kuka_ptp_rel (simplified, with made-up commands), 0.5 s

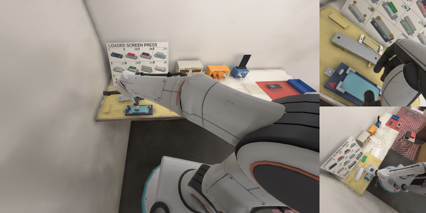R joints -54 -2 117 -47 48 49, 425 390 69, -2 -1 -100, 97 25 -2, 30, tips 23 31 157, 23 103 159, 9 61 105, -14 57 94, -30 56 84. Torso joints 388. Base. Camera 15 172 588, 62 12 -78, 18 -98 0

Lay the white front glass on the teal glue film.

PTP_REL {A1 -0.10, A2 1.76, A3 -2.47, A4 0.32, A5 0.65, A6 -0.99}
GRIP(30.4)
